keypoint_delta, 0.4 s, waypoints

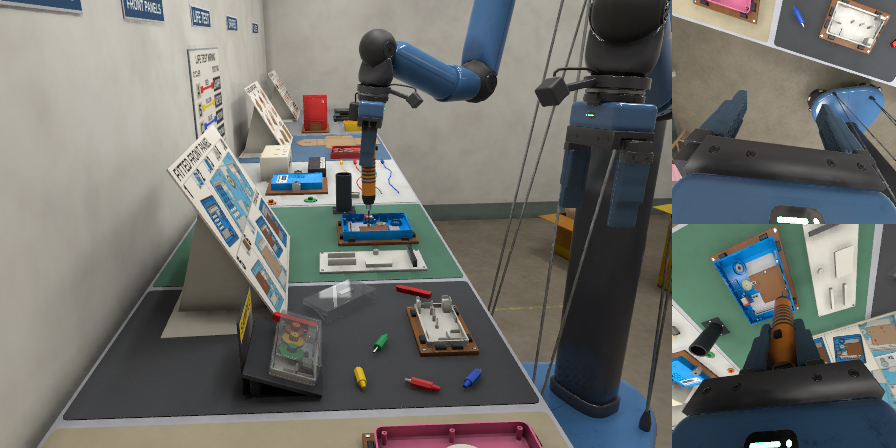R 61 238 1120, -10 100 1, -12 0 -99, 29. L 309 196 617, -7 99 -9, -12 8 99, 94. Base. Camera 1227, -1 32 95, 100 2 0

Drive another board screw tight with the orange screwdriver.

R501502493496501471502501526 L500500500 B500500500
